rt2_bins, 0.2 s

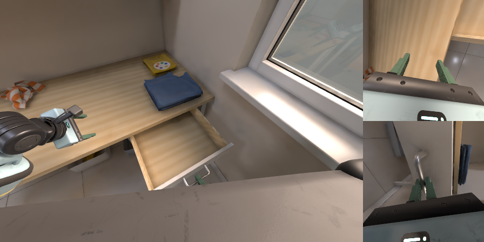R 289 -95 687, 85 35 -40, 36 16 92, 12. L 477 330 912, 61 -2 -80, -76 -33 -56, 68. Base. Head -6 54. Camera 188 -7 1302, 58 -6 -81, -10 -100 0

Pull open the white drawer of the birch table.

0 120 124 128 128 128 128 255 128 128 128 128 128 128 96 128 128 128 128 128
